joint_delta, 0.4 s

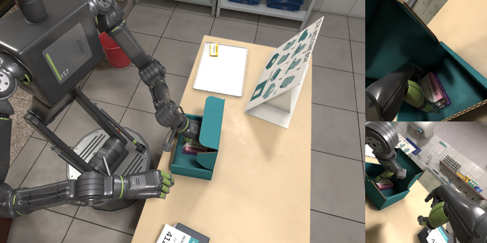R joints 42 51 -39 104 72 -43 -9, 554 -174 973, 32 28 -91, 66 62 42, 27, tips 15 18 124, 15 76 125, 6 44 75, -10 40 66, -21 39 59. L joints 39 2 -43 84 -9 -99 52, 549 69 847, -5 15 -99, -94 -33 -1, 65, tips 15 8 124, 15 -100 125, 6 -44 64, -10 -43 57, -22 -41 52. Torso joints 429. Base. Camera 748 -392 1759, -28 48 -83, 86 50 0

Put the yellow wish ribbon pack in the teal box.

R499500500501499500501499t500500500i500500500m500500500r500500500l499500500 L503528486617468431490501t500500500i500499500m500500509r500503507l501502507 B500500500
